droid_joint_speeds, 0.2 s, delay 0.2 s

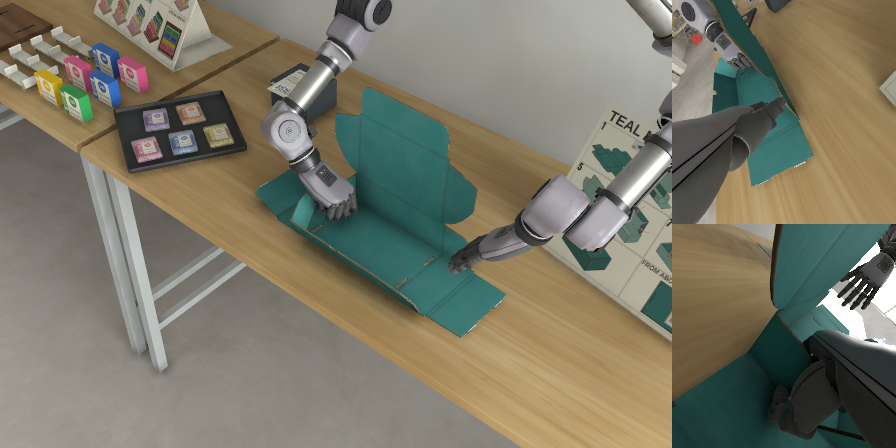R joints -20 2 78 -141 75 57, 170 -96 817, 0 0 -100, -30 95 0, 0, tips 21 35 106, 21 48 106, 5 46 62, -12 43 56, -28 40 51. L joints -42 37 101 -119 53 90, 121 300 898, -5 23 -97, -15 96 24, 29, tips 56 -104 74, 30 -143 97, 5 -154 102, -20 -145 98, -45 -123 84. Torso joints 681. Base. Camera 1032 789 1915, -52 -53 -67, -72 70 0

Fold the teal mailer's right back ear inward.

[0.00, 0.00, 0.00, 0.00, 0.00, 0.00, 1.00, 0.000, 0.000, 0.000, 0.000, 0.000, 0.000, 0.000, 0.000, 0.000, 0.000, 0.000, 0.000, 0.000, 0.000, 0.000, -0.53, -0.07, -0.01, -0.16, -0.60, 0.27, 0.70, 0.000, 0.000, 0.000, 0.000, 0.000, 0.000, 0.000, 0.000, 0.000, 0.000, 0.000, 0.000, 0.000, 0.000, 0.000, 0.000, 0.000, 0.000, 0.00]
